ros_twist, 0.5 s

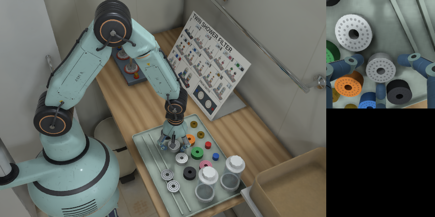R -105 -396 879, 0 0 -100, 82 57 0, 60, tips 0 -38 146, 33 19 146, -33 19 146. Base. Camera -811 -107 1950, 63 -22 -75, -32 -95 1

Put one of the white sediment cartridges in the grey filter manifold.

twist: {linear: {x: 0.000, y: 0.000, z: -0.008}, angular: {x: 0.00, y: 0.00, z: 0.00}}
gripper: {position: 0.052}
thumb: {thumb_x: 0.000, thumb_y: 0.008, thumb_z: 0.000}
index: {index_x: -0.008, index_y: -0.004, index_z: 0.000}
middle: {middle_x: 0.008, middle_y: -0.006, middle_z: 0.000}
cmd_vel: {linear: {x: 0.000, y: 0.000}, angular: {z: 0.000}}
